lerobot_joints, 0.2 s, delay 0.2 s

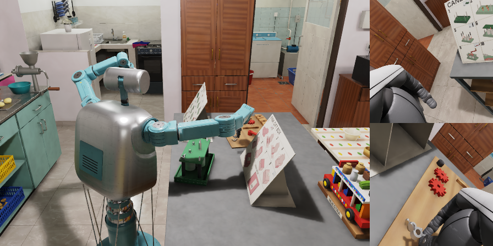R joints 109 49 -105 64 118 -52 -33, 657 -340 66, 0 0 -100, 78 62 0, 0, tips 15 40 124, 16 55 125, 7 44 64. L joints 148 67 -104 109 92 -84 41, 498 327 283, 0 0 -100, -100 1 0, 15, tips 15 -25 124, 15 -68 125, 6 -44 74. Torso joints 226. Base. Camera -773 -1082 854, 71 57 -41, 63 -78 -1
{"right_j1.pos": 109.3, "right_j2.pos": 49.3, "right_j3.pos": -105.0, "right_j4.pos": 63.5, "right_j5.pos": 117.7, "right_j6.pos": -51.6, "right_j7.pos": -32.8, "right_grip.pos": 0, "right_thumb_x.pos": 15.3, "right_thumb_y.pos": 40.4, "right_thumb_z.pos": 123.9, "right_index_x.pos": 16.4, "right_index_y.pos": 54.7, "right_index_z.pos": 124.8, "right_middle_x.pos": 6.6, "right_middle_y.pos": 44.0, "right_middle_z.pos": 63.9, "left_j1.pos": 148.0, "left_j2.pos": 66.5, "left_j3.pos": -103.7, "left_j4.pos": 108.9, "left_j5.pos": 92.0, "left_j6.pos": -83.7, "left_j7.pos": 41.1, "left_grip.pos": 16, "left_thumb_x.pos": 14.8, "left_thumb_y.pos": -25.5, "left_thumb_z.pos": 124.0, "left_index_x.pos": 15.3, "left_index_y.pos": -68.4, "left_index_z.pos": 125.3, "left_middle_x.pos": 6.3, "left_middle_y.pos": -43.6, "left_middle_z.pos": 74.1, "t1.pos": 226.0, "forward.pos": 0.0, "left.pos": 0.0, "turn_left.pos": 0.0}

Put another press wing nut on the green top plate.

{"right_j1.pos": 110.2, "right_j2.pos": 52.1, "right_j3.pos": -103.9, "right_j4.pos": 67.8, "right_j5.pos": 118.0, "right_j6.pos": -53.6, "right_j7.pos": -34.4, "right_grip.pos": 0, "right_thumb_x.pos": 16.2, "right_thumb_y.pos": 49.5, "right_thumb_z.pos": 120.8, "right_index_x.pos": 18.1, "right_index_y.pos": 45.8, "right_index_z.pos": 121.6, "right_middle_x.pos": 6.6, "right_middle_y.pos": 43.9, "right_middle_z.pos": 63.1, "left_j1.pos": 148.0, "left_j2.pos": 66.5, "left_j3.pos": -103.7, "left_j4.pos": 108.9, "left_j5.pos": 92.0, "left_j6.pos": -83.8, "left_j7.pos": 41.1, "left_grip.pos": 16, "left_thumb_x.pos": 14.4, "left_thumb_y.pos": -25.3, "left_thumb_z.pos": 124.0, "left_index_x.pos": 15.4, "left_index_y.pos": -67.8, "left_index_z.pos": 125.0, "left_middle_x.pos": 6.0, "left_middle_y.pos": -43.6, "left_middle_z.pos": 74.6, "t1.pos": 226.0, "forward.pos": -0.1, "left.pos": -0.1, "turn_left.pos": 0.0}
